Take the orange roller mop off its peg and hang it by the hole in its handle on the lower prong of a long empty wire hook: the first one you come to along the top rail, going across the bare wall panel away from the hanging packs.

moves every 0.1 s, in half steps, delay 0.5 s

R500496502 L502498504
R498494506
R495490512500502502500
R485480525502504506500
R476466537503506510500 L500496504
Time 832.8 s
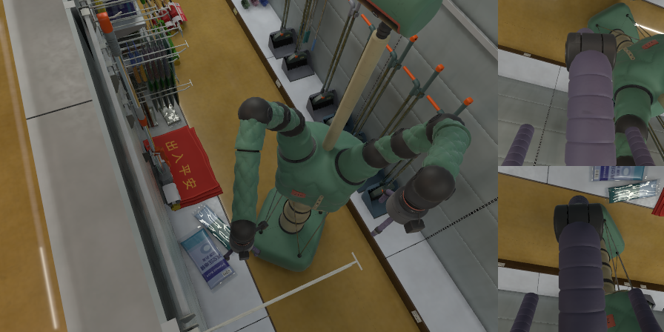C562 R506818334500600500407500536102e513718413 L601723330500600500407500536102e647704393

R463452552505508514500
R452440567505512518500
R442430579507514520500
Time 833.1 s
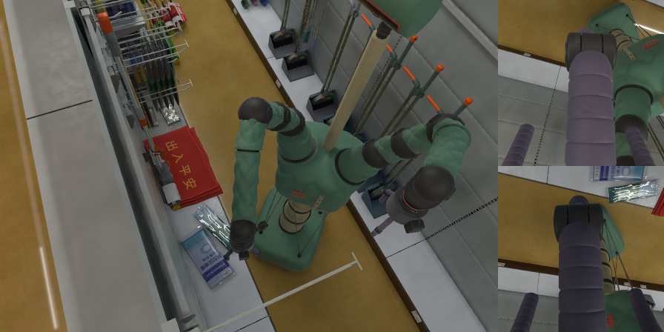C562 R506818334500600500407500536102e513718413 L601723330500600500407500536102e647703393

R435422588507516522500
R431418594509516524500
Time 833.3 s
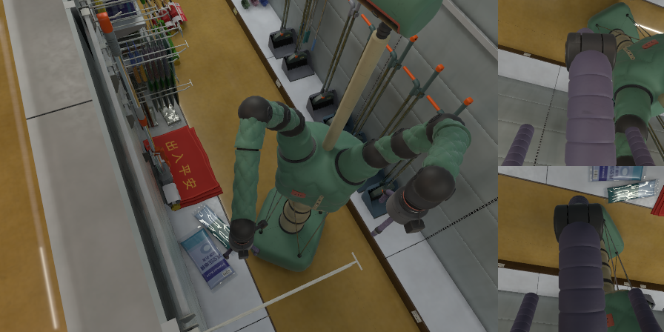C562 R505817336499600501407499537102e513718414 L602723330500600500407500536102e647703393

R427414598509516526500
R425412600510518528500 L502498502
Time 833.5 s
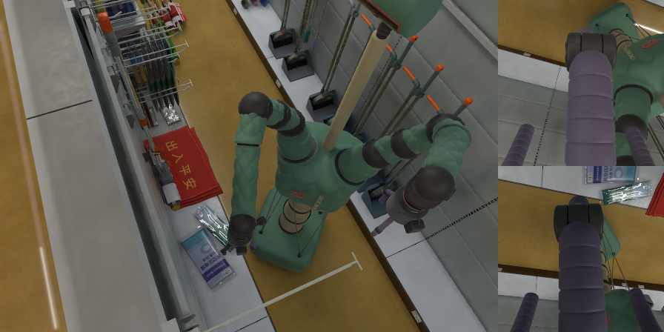C562 R502814339496600501408496539102e513716418 L601723330500600500407500536102e647703393

R424410602510518528500
R426410602510518528500
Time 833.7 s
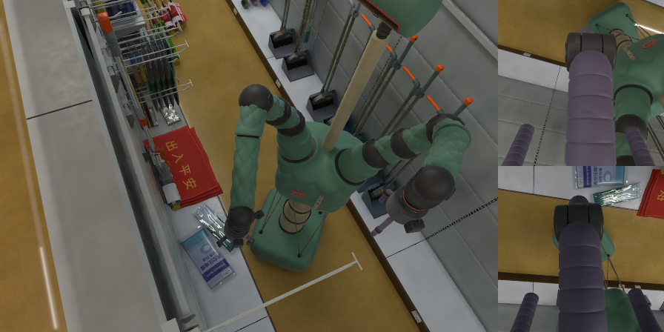C562 R498809345491600503410490542102e514713423 L601723330500600500407500536102e647703393

R426410602511518525500
R426412602511518525500
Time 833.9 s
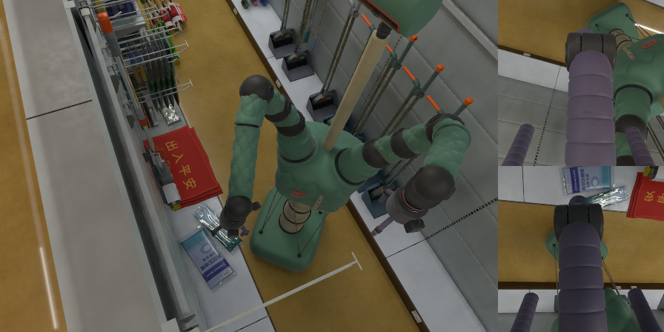C562 R492803352485599506412484546102e514710430 L601723330500600500407500536102e647704393

R424412602512518527500
R424412602510518528500
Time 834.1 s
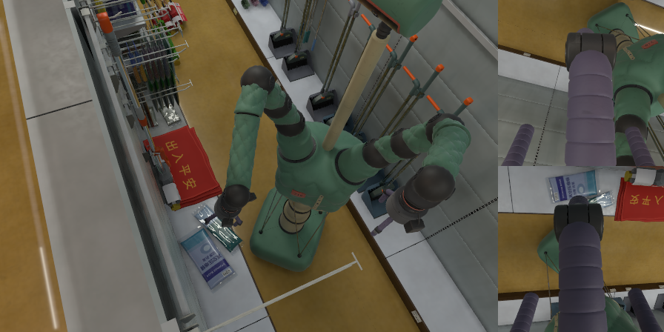C562 R486796360478597509416476549102e515708436 L601723330500600500407500536102e647704393

R424412604510518528500
R426410604510518528500
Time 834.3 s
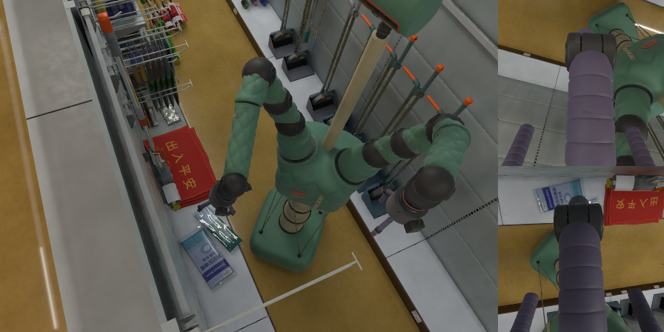C562 R480789368471595512421469552102e516706443 L601723330500600500407500536102e647704392

R426412604510518528500
R426412602510518528500
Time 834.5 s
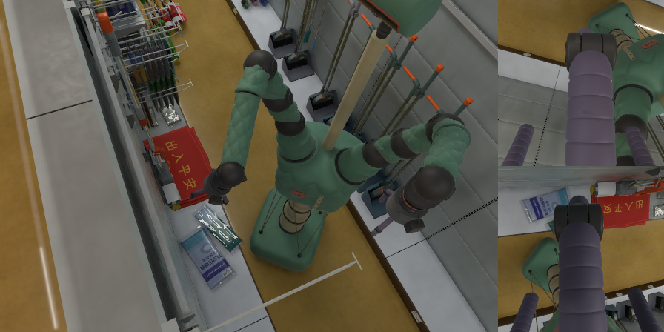C562 R474782376466592516426462555102e517705449 L601723330500600500407500536102e647704392

R424412604512518527500
R424412604512518527500
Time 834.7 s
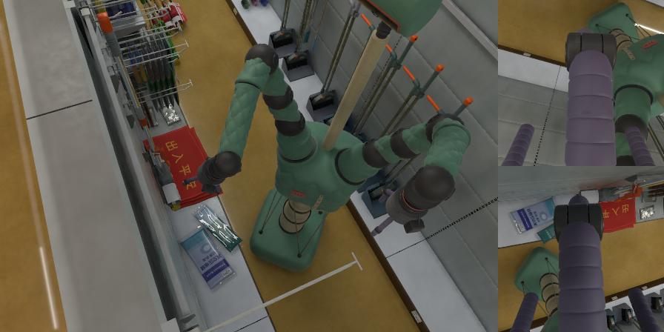C562 R468775384460589521431456558102e518705454 L601723330500600500407500536102e647704392

R424412604510518528500
R426414604510518528500
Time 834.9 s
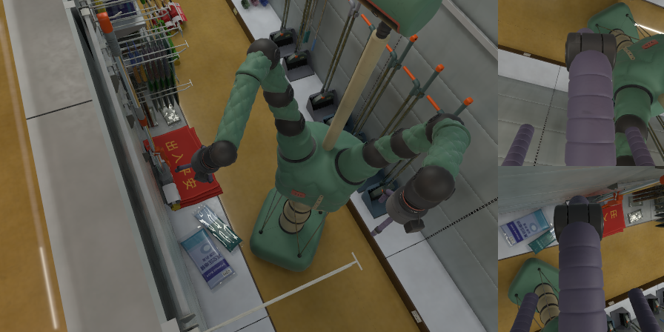C562 R461769392454586525438450560102e519704459 L601723330500600500407500536102e647704392

R426414604510518528500
R424416606510518528500
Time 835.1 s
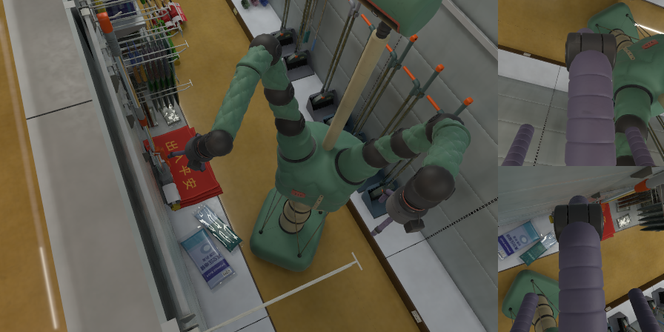C562 R455762401450581529445444562102e521704463 L601723330500600500407500536102e647704392

R424416606510518528500
R424418606510518528500
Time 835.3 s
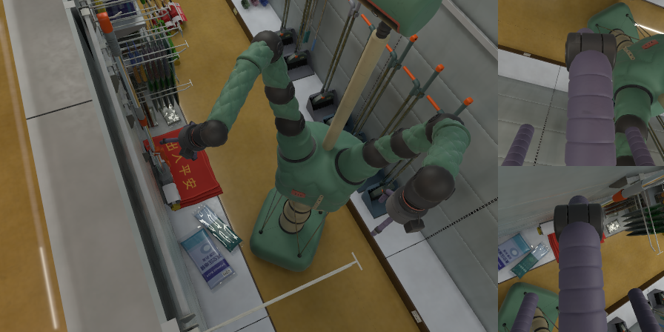C562 R449755409445577534452438562102e522704466 L601723330500600500407500536102e647704392

R424420604510518528500
R426424602510518528500
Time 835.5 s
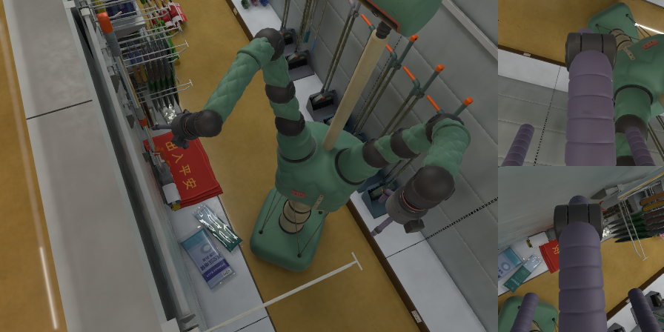C562 R443748417442572538460434563102e523703469 L601723330500600500407500536102e647704392

R427430598510518528500
R433436592510518528500
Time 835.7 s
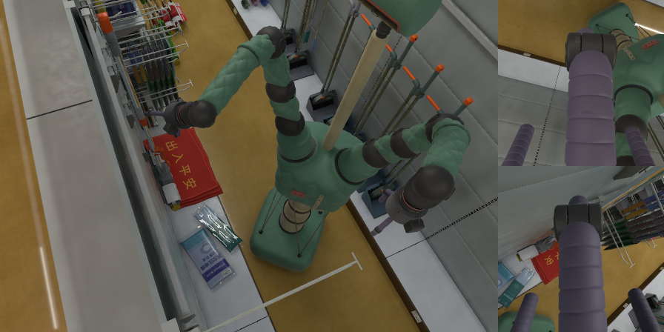C562 R436742425439566543468429563102e524703471 L601723330500600500407500536102e647704392

R439444586509516526500
R446454575509516526500
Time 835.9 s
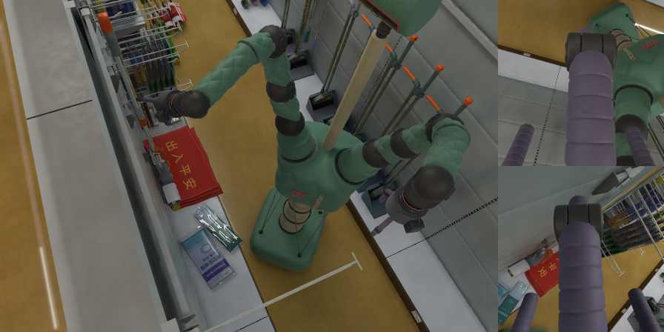C562 R430735434436561548477426563102e525703472 L601723330500600500407500536102e647704392

R452464565509514524500
R461476552509512520500
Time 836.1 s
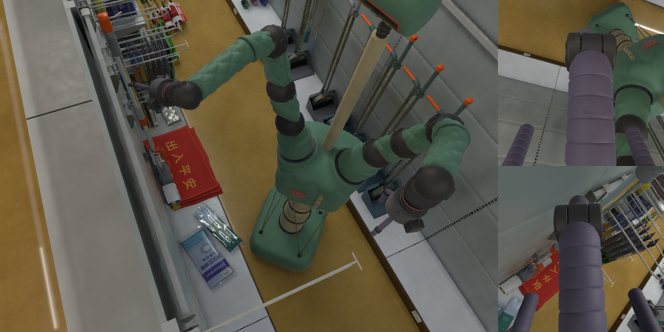C562 R424730442435555552485423562102e526703471 L601723330500600500407500536102e647704392

R468482542507510518500
R478490531505508514500
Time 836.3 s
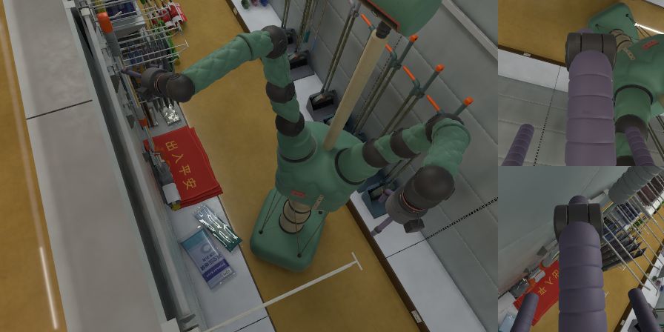C562 R418725450434549557494421561102e525703471 L601723330500600500407500536102e647704392

R485494523505506510500
R491496517502504506500
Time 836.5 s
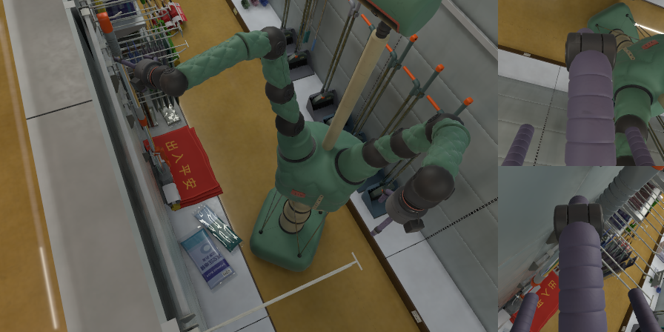C562 R413721456434543561502419559102e525703470 L601723330500600500407500536102e647704392

hold
hold
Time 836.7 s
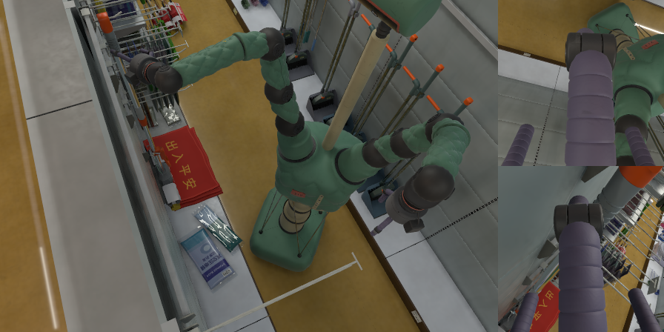C562 R409718461434537565509418557102e523703468 L601723330500600500407500536102e647704392

R504496502500500502500
R504496502
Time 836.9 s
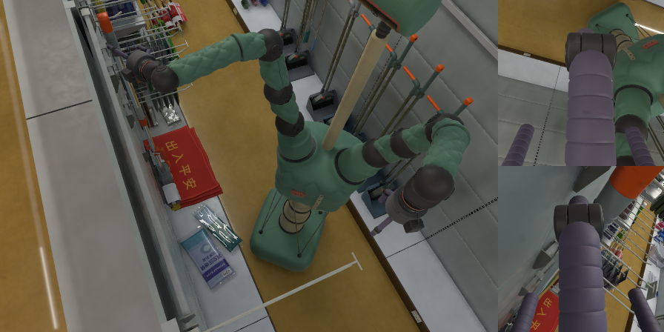C562 R407718464434534567514418555102e522704468 L601723330500600500407500536102e647704392

hold
hold
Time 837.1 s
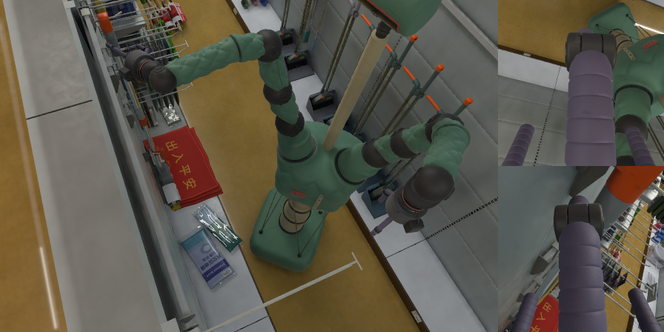C562 R405718465434532568516417554102e521704467 L601723330500600500407500536102e647704392

hold
hold
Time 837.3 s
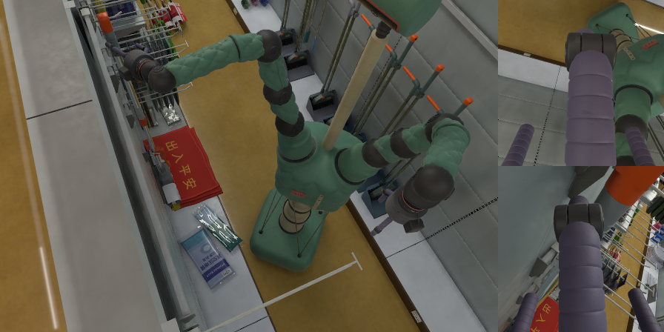C562 R405718466434531569517417554102e521704467 L601723330500600500407500536102e647704392

R506496504
R508494504
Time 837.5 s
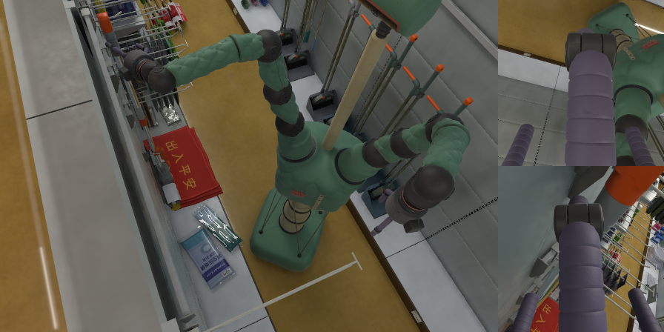C562 R405718466434531569517418554102e521704467 L601723330500600500407500536102e647704392

hold
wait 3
R493500512500500500495
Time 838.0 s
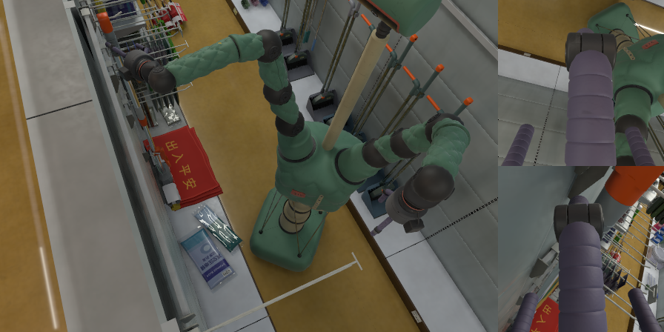C562 R405718466434531569518418554102e521704467 L601723330500600500407500536102e647704392

R479506525500500500487
R462514542
